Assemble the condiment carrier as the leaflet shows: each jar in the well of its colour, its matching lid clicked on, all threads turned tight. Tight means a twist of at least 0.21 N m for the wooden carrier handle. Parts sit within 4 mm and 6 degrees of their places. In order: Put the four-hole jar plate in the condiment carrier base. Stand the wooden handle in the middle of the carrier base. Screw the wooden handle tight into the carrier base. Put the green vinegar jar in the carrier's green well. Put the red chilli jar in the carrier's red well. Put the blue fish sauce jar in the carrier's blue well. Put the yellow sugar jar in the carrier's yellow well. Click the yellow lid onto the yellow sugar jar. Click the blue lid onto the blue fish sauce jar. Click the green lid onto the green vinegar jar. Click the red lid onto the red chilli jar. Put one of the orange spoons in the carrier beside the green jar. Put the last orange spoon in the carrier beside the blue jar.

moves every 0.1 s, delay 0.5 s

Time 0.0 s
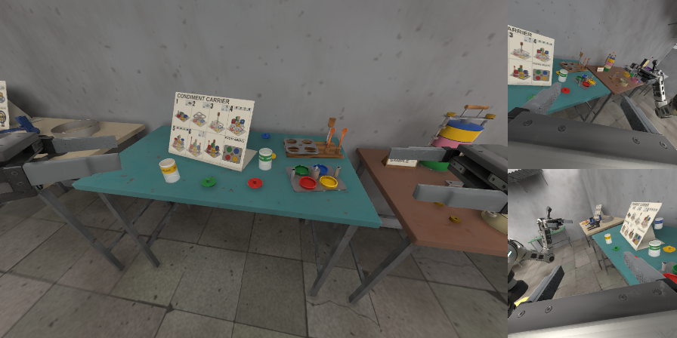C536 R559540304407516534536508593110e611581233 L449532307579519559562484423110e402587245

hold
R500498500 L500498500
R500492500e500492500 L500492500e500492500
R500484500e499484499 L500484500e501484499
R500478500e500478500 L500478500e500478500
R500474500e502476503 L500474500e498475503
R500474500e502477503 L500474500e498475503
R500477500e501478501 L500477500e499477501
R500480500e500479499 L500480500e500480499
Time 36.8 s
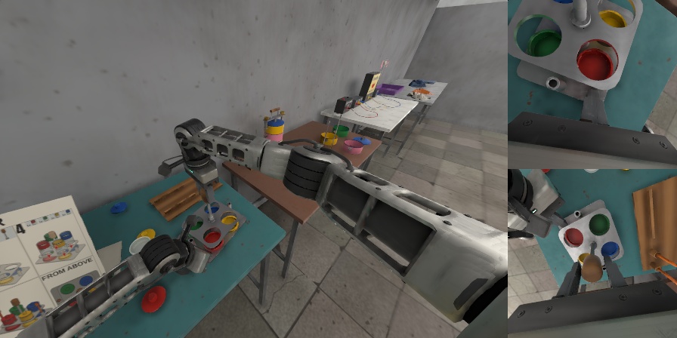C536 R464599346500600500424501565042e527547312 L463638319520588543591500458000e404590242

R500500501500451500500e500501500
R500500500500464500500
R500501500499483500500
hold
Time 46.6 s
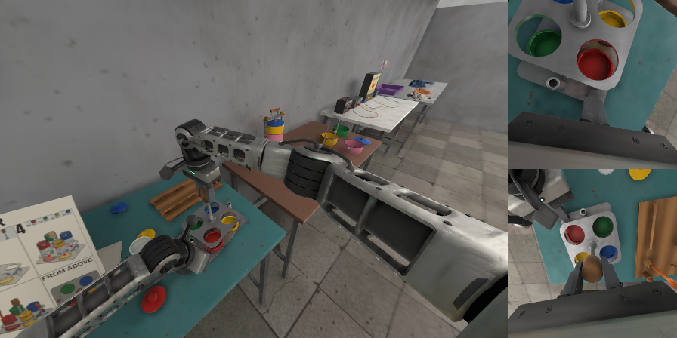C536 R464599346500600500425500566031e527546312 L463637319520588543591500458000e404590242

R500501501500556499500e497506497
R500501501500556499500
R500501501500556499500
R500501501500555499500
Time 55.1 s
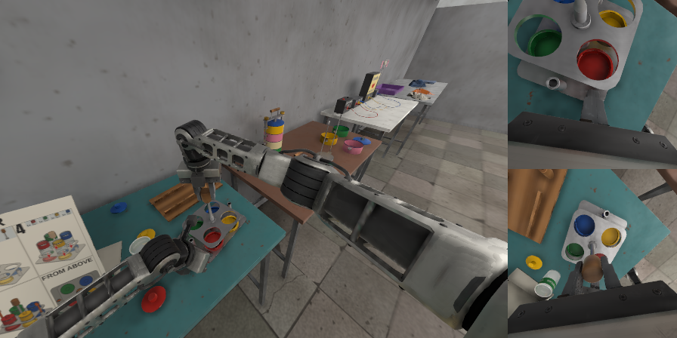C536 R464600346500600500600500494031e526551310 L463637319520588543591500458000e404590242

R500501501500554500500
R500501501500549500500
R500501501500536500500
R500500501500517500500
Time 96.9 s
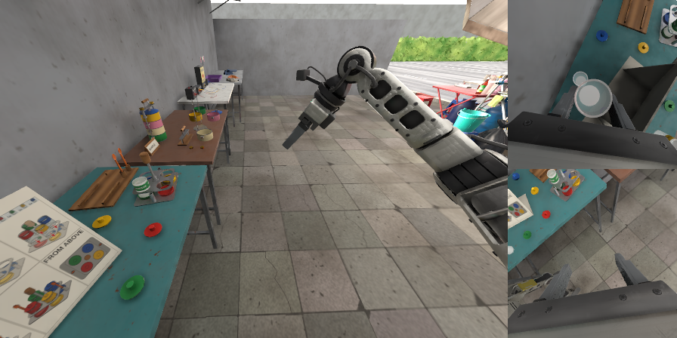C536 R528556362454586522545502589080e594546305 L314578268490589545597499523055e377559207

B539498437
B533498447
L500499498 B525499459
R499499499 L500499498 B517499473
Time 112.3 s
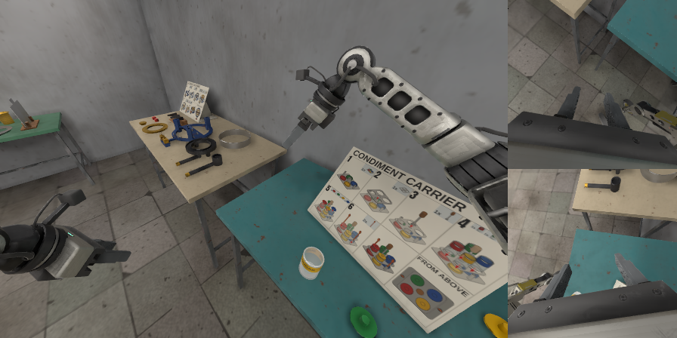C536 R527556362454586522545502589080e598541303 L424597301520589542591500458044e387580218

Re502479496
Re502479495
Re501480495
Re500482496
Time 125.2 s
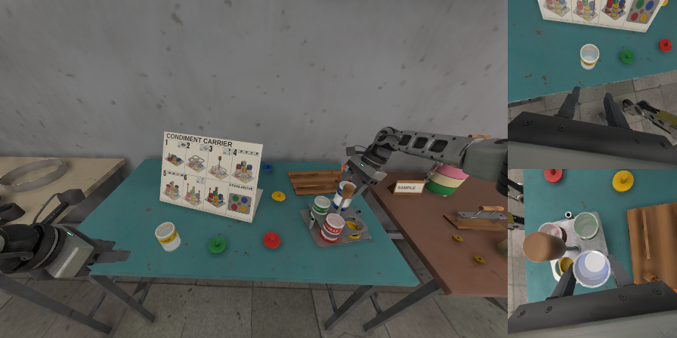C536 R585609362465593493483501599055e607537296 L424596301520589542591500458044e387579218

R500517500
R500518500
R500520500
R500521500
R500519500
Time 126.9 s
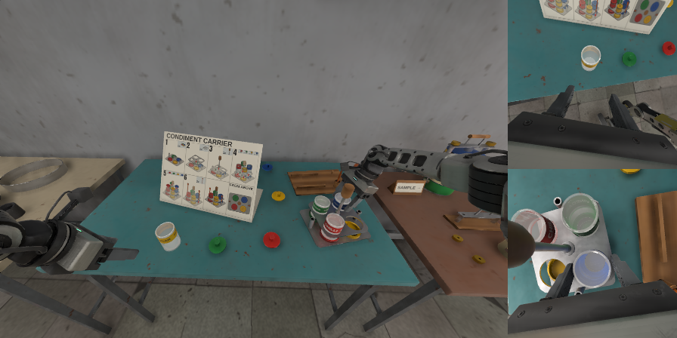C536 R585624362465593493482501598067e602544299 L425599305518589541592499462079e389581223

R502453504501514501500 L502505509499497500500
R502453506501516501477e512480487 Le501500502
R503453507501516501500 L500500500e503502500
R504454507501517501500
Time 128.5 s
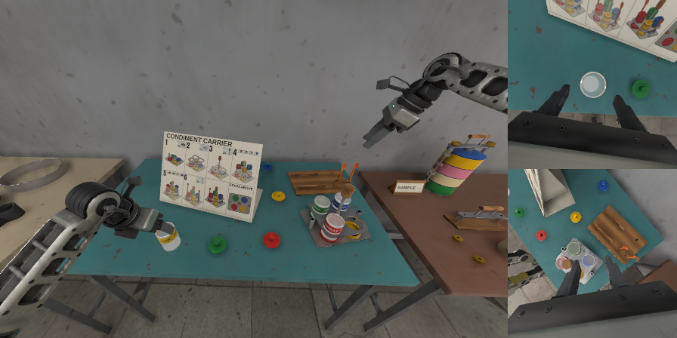C536 R589561369466591523549497587044e615523286 L430611325507593536598500483080e401587244

hold
L501511503
L502522507499500501500
L503526509
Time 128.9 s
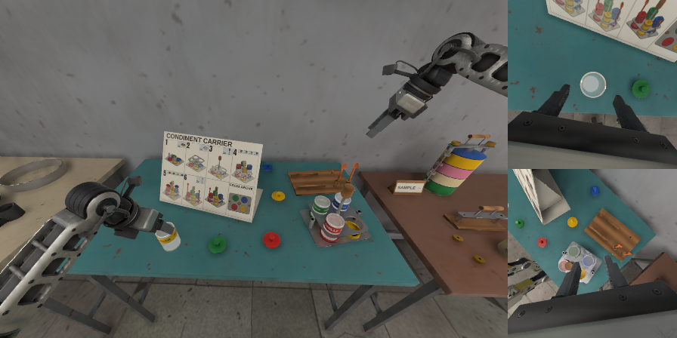C536 R590554370468591525556497583044e614522286 L430611325507593536598500483080e401587244

L502524510
L501521508
L501516506
L500509503
hold
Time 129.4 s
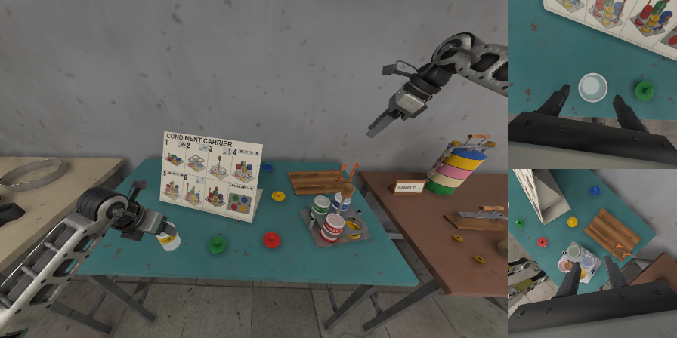C536 R590554370468591525555497583044e614522287 L431617327506594535598500482080e402588244

hold
L500500499500499500471
hold
hold
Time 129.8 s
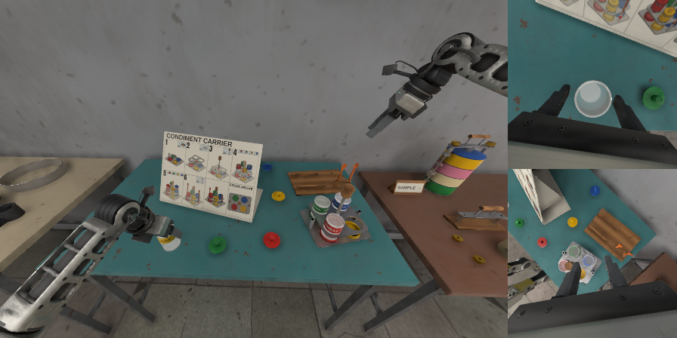C536 R590554370468591525555497583044e614522286 L431625331506594535598500483080e405590245

hold
hold
hold
L500491500
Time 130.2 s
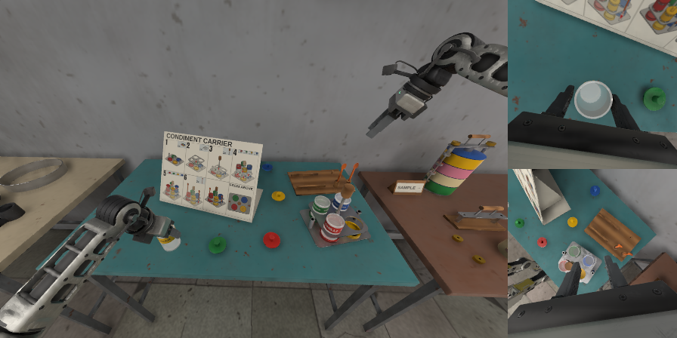C536 R590555370468591525555497583044e614522286 L431625330506594535599500483055e405590245

L501481497500499500500
L501474488500497500500
L502473479500495500500
L502481472500495500500
L503491469500495500500e486497481
Re500497499 L503499474500496500500e487497482
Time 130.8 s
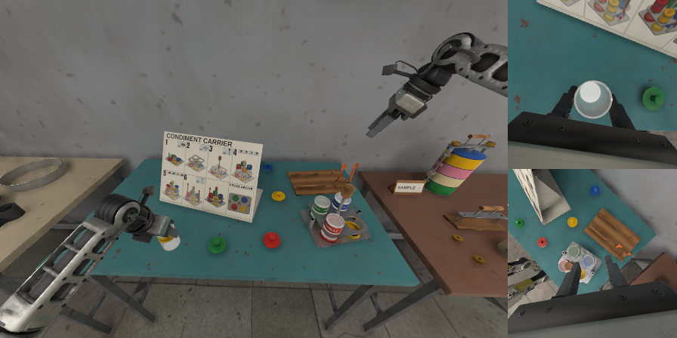C536 R590555370468591525555497583044e614522286 L431623330505594535599500483055e405590245

L502502481
L501502490499499500500
hold
hold
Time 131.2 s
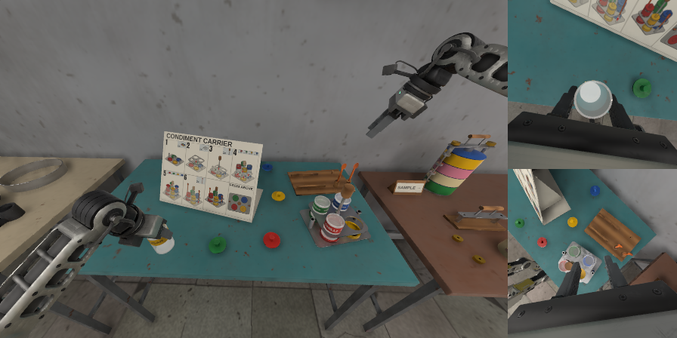C536 R590555370468591525555497583044e614522286 L432613321503593536599500490055e402589242

hold
B494500493
B485500480
R502499498 L501499499 B474501465
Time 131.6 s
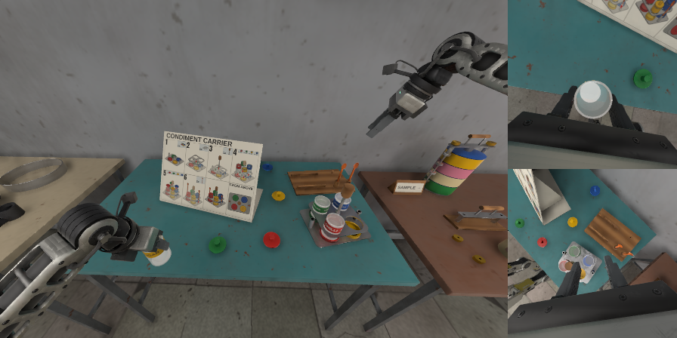C536 R590554370468591525555497583044e614521286 L432613314502594535600501493055e398588236

R503499497 L502498499501500500500 B464502452
B456502441
R501499498 B450503433
L501500500 B447503429
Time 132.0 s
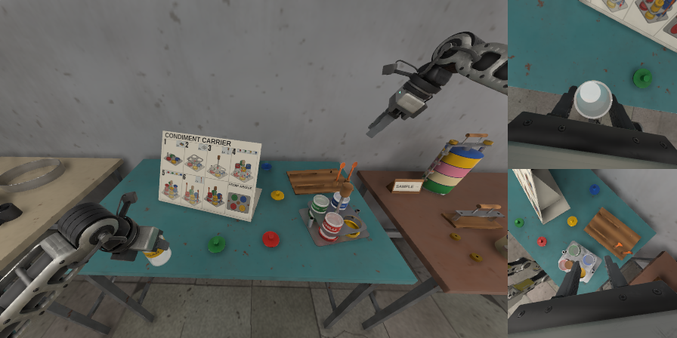C536 R590554370468591525555497583044e614520287 L433614313502594535600500493055e398588235

B445504427
B446504428
B450503432
B455503439
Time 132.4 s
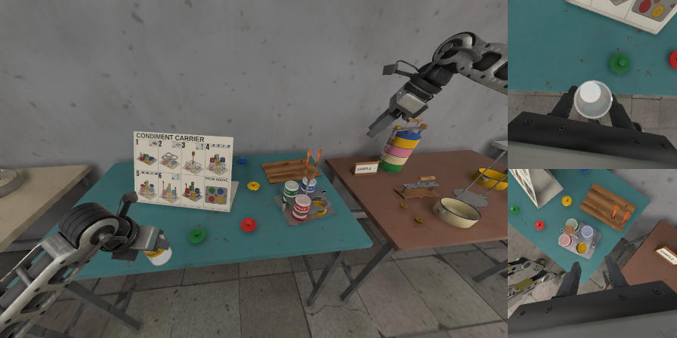C536 R590554370468591525555497583044e612521291 L433614314502594535600500493055e397588236

B462502448
L499500500 B471501461
R498500501 B482501475
L498501501 B493500488
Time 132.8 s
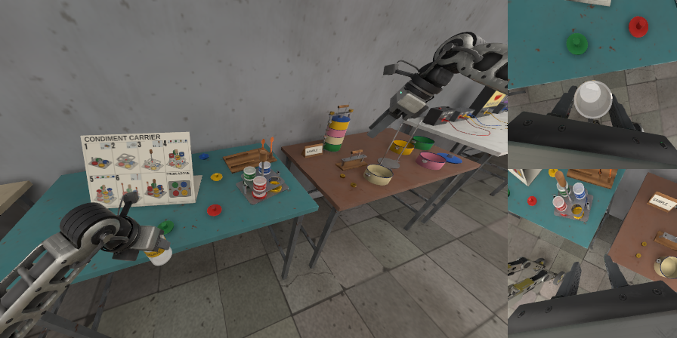C536 R590554370468591525555497583044e611521292 L433614314502593535600501493055e397588236

R497501503 L497501500 B503500491
B513500482
R501501501 L501500501 B521499467
R502501500 B529498453
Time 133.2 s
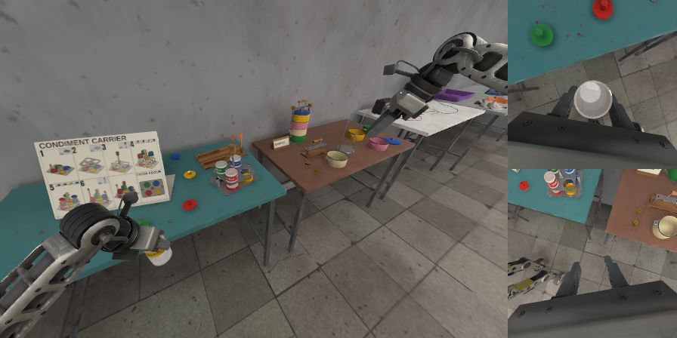C536 R590554370468591526555496583044e613521289 L433613314502593536600501493055e398588237

B535498442
L501500501 B540498434
R500500500 B543497429
B545497427
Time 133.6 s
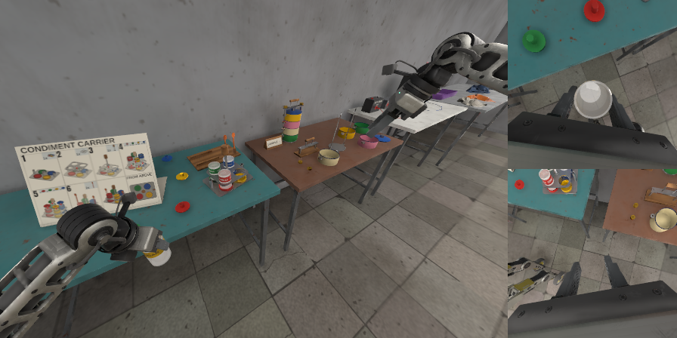C536 R590554370468591525555496583044e613521287 L432614314502593536600500493055e398588233

B544497427
R501500500 B541497432
B537498440
B531499450
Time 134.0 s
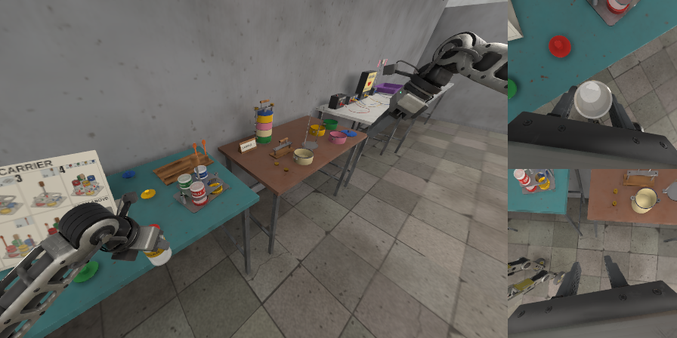C536 R590554370468591525555496583044e613521287 L433614314502593536600500493055e399588231

R499500500 B523499461
B514499475
R499499499 L500499498
R498499500 L499499498
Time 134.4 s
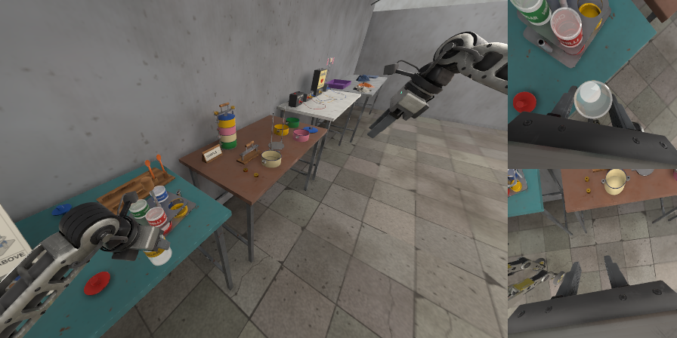C536 R591554370468591525555497583044e613521286 L433614314502594535600500493055e398588232

hold
hold
hold
hold
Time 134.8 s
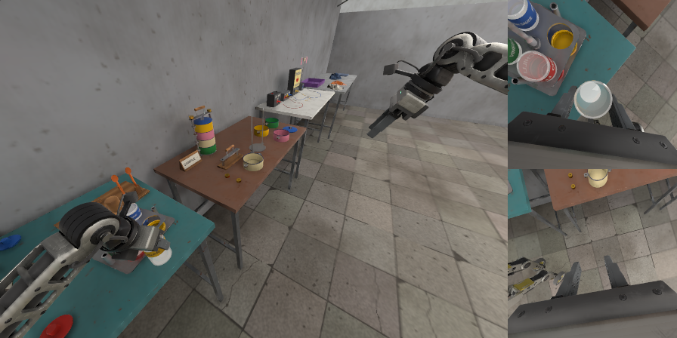C536 R590555370468591525555497583044e614521286 L433614314502594535600501493055e398588235

hold
L500495508501494500500
L499490516502488500500e504497518
L497486524502482500500e502491527
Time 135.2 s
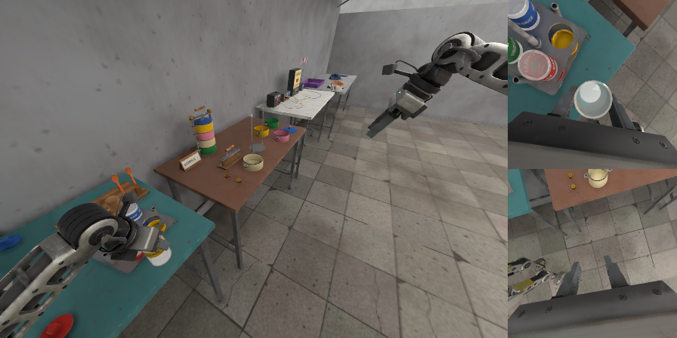C536 R590554370468591525555497583044e614521286 L433613314502593536600500493055e398588236

L494484528502477500500e501486533
L491483531502475500500e501482534
L487485530502474501500e501480533
L482489528502474501500e500479529
L478493525501474500500e500478525
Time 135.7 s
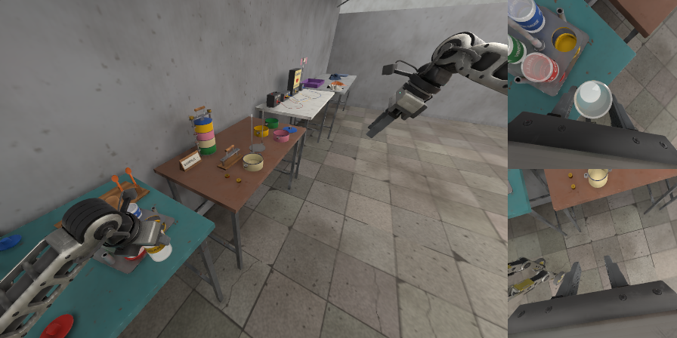C536 R590554370468591525555497583044e614521286 L432611317499593537600500502055e399588239

L475498522499474499500e500478521
L474504519499474499500e500480519
L475509515499475498500e499482515
L477511511499477498500e500484513
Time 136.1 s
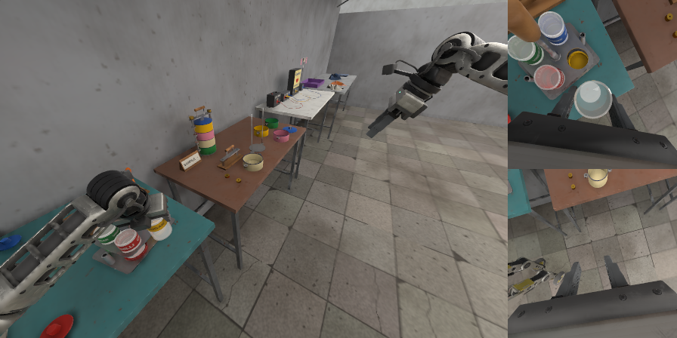C536 R590554370468591525555496583044e614521286 L429605330485592536593501537055e400580254

L483510507499482498500e500487509
L489508504499488499500e500490507
L495504502500494499500e499494503
hold
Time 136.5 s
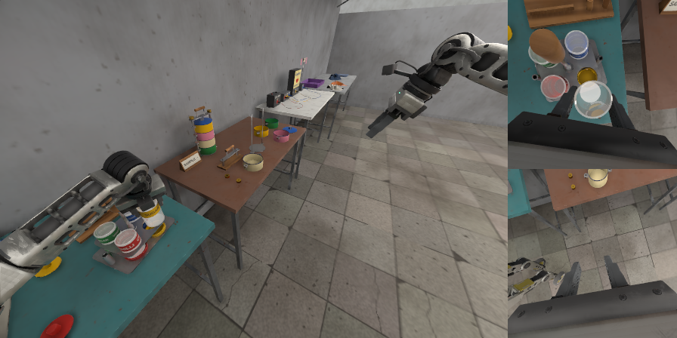C536 R590554370468591525555496583044e614521286 L418604340473592527571501570055e400571263

L499500500
hold
hold
hold
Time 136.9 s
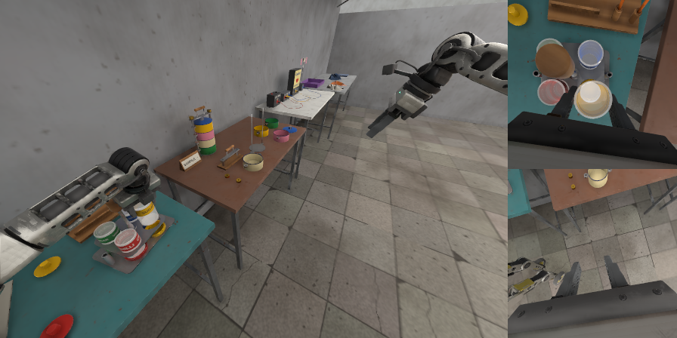C536 R590554370468591525555497583044e614521286 L411609343469593517549501587055e400565268

L500506500
L500512500
L500517500
L501518500
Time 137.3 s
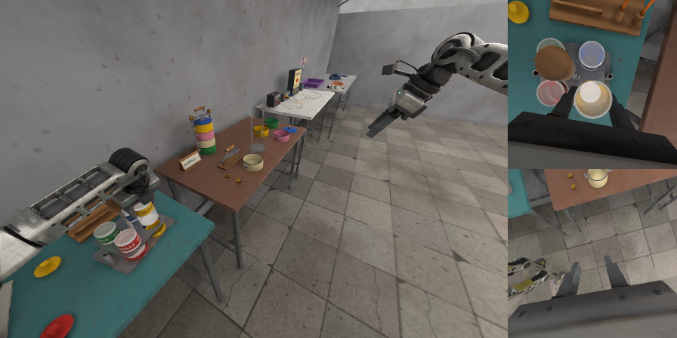C536 R590554370468591525555497583044e614521286 L410609343469594517548500588055e400565268

L501521499
L500521499
L499519500
L500514500
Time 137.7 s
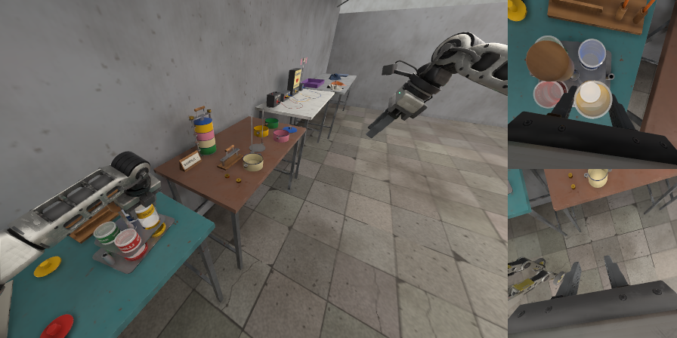C536 R590554370468591525555497583044e614521286 L410612343469594517548500588055e400566267

L500507500
L500502500
hold
hold
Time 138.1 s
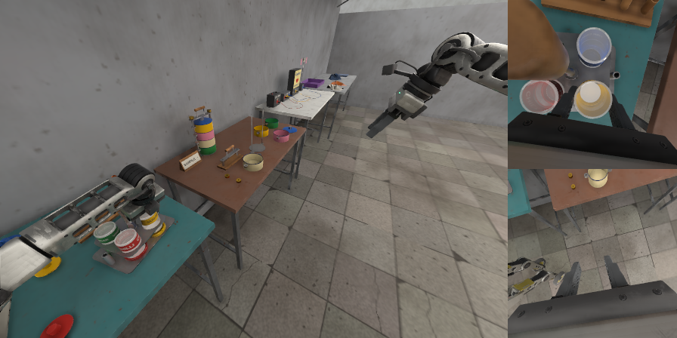C536 R590554370468591525555497583044e614521286 L410621343469594517548500588055e401569267

L500501500499500500511
hold
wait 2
L500493500
L500481500
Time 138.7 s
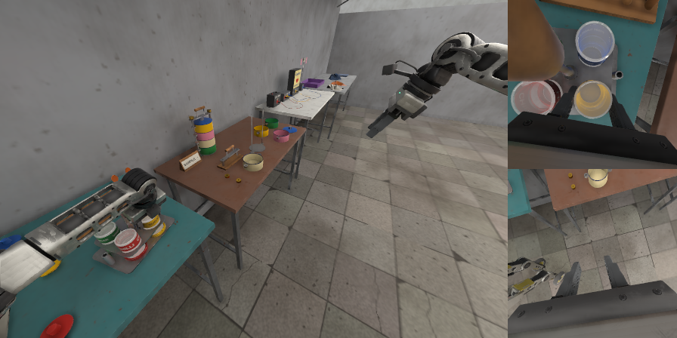C536 R590554370468591525555497583044e614521286 L410624343469594517548500588055e402570266

L499469494
L498461483499498498500
L495461471498497497500
L491466462498497496500
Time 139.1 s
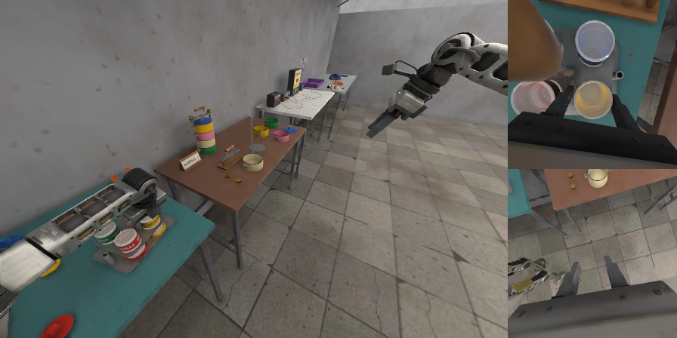C536 R590554370468591525555497583044e614521286 L410624343469594516548501588066e402570267

L485472457498497497477
L479474457498497497500e470484467
L473476460499497498500e469475465
L466477465499497499500e473474464
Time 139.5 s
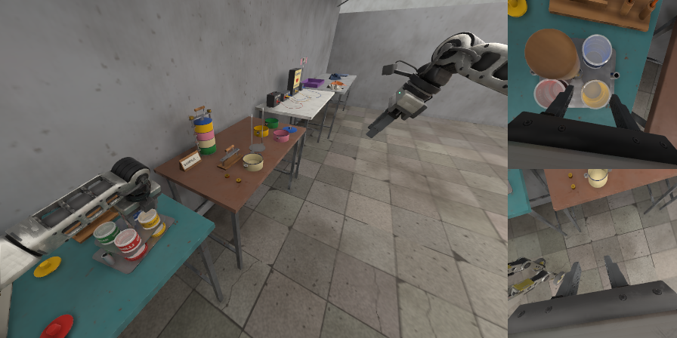C536 R590554370468591525555497583044e614521286 L410613340470594516547501588066e398567265

L459481471499497499500
L453485479499497499500
L449493486500497500500
L447502491500497502500
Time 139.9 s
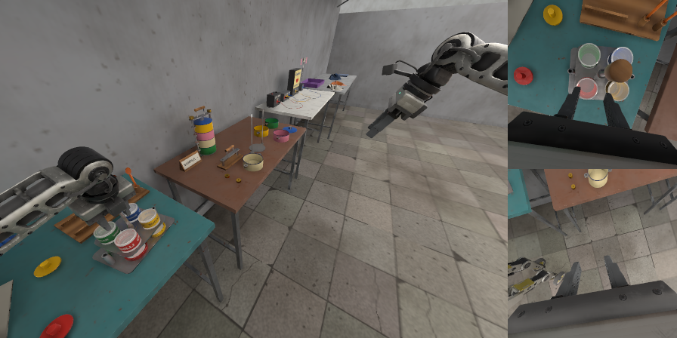C536 R590554370468591525555497583044e614521286 L404599323474596513544500590043e386562253

L448513495500497502500
L452523498501498502500
L457532501501498503500
L463539502501498504500
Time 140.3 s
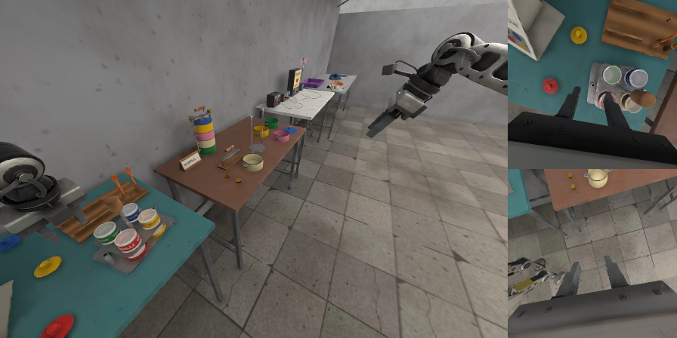C536 R590554370468591525555497583044e614521286 L387591311475596511540500592043e377552238

L469543503501498503500
L475545503501498503500
L481540503502499503500
L488532503
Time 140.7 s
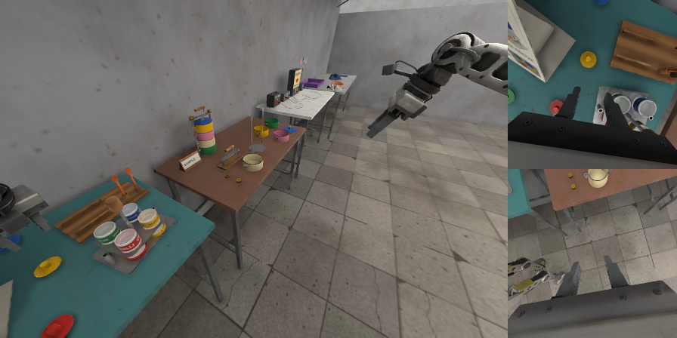C536 R590554370468591525555497583044e614521286 L365595308472596510536500593043e374550231

L493520501501499501500
L498509501500499501500
hold
hold
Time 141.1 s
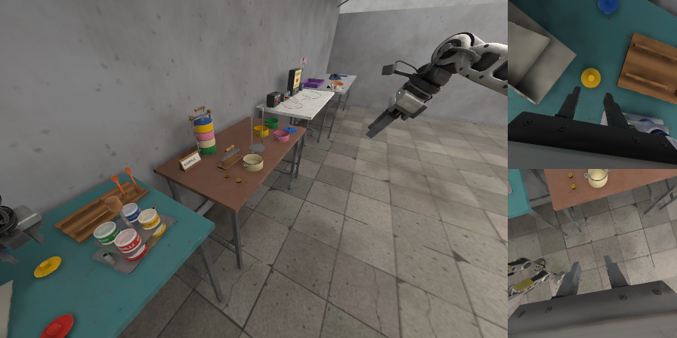C536 R590554370468591525555497583044e614521286 L350613309468594510533501594043e376555232

hold
hold
L498509501
L496519502501501500500
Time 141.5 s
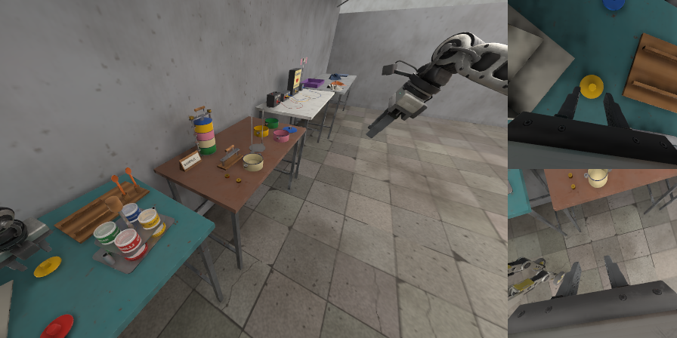C536 R590554370468591525555497583044e614521286 L347622310466593511532500595043e377558233

L495524502
L493522502500500500500
L494518503
L495513502
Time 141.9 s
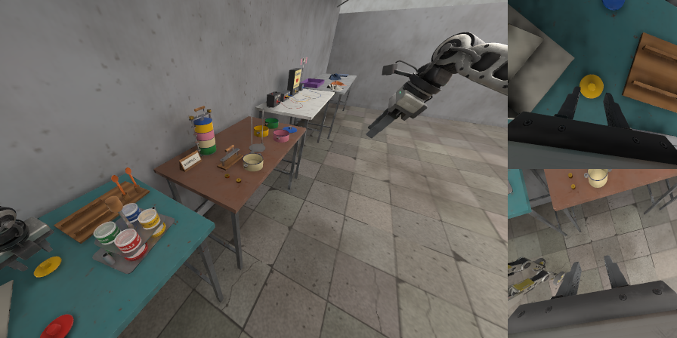C536 R590554370468591525555497583044e614521286 L347623310466593511532501595043e377558234

L497507501
hold
hold
L500500500500500500465
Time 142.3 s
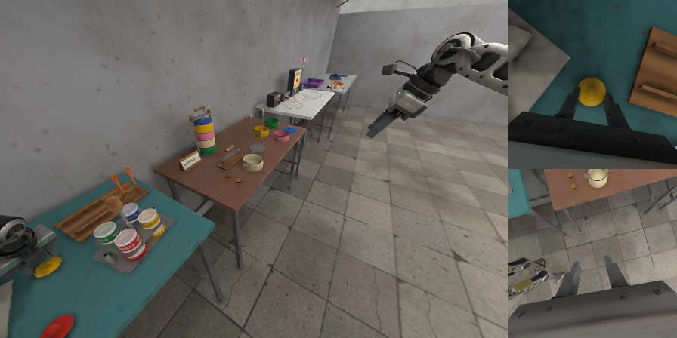C536 R590554370468591525555497583044e614521286 L344632311466593511533500595043e379562236

hold
hold
hold
hold
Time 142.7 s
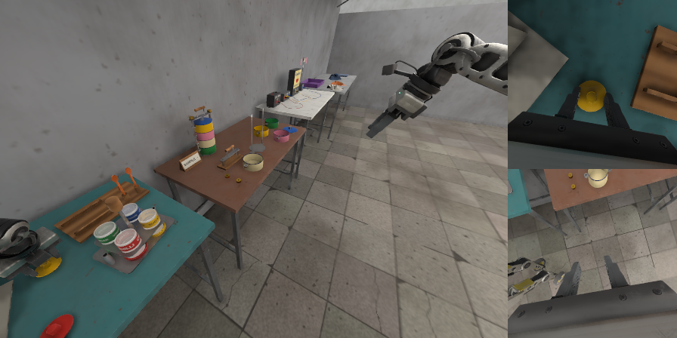C536 R590554370468591525555497583044e614521286 L343635311466593512533500595043e381563238

hold
L501488504500501500500
L503476508501502501500
L506467517501504502500
L510465526501505502500
L515465534501505502500
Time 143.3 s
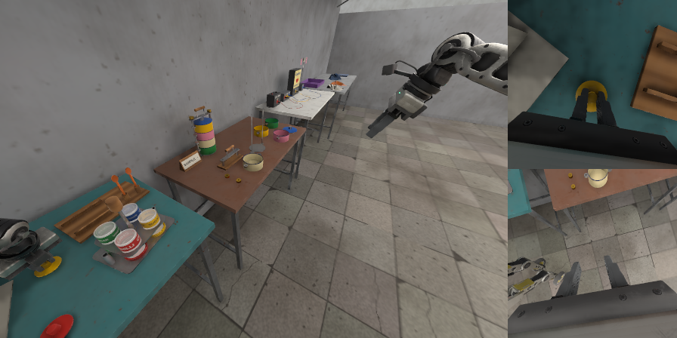C536 R590554370468591525555497583044e614521286 L343635311466593512533500595016e381563238

L518466536501505502500
L522469536500506502500
L524471536500506502500
L528474536501505501500
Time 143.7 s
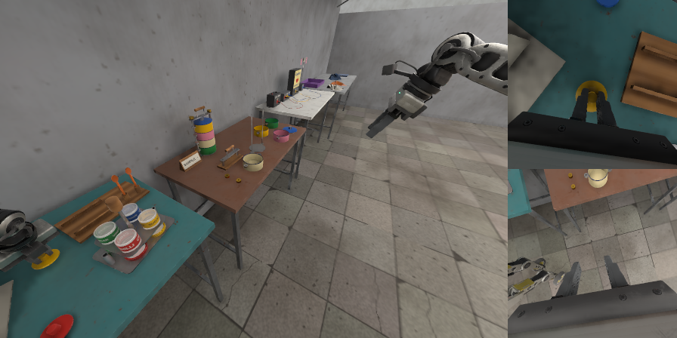C536 R590554370468591525555497583044e614521286 L344626315465593514536500593016e380561239

L532477534501505500500
L535480532500505500500
L538483531500504500500
L542486528500504499500
